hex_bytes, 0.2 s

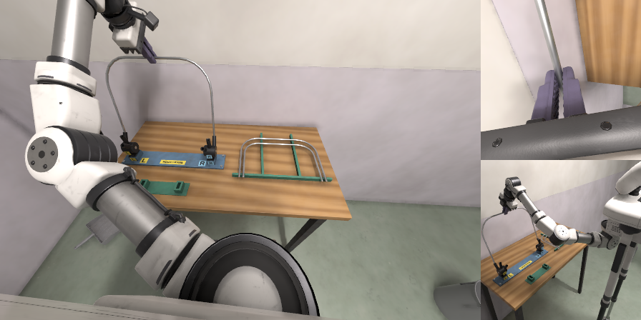R -287 177 590, 4 85 53, -5 53 -85, 7. Base. Camera 550, 0 76 65, 100 0 0

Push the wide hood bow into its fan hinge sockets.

7FE7618F9800800800FFF800800800
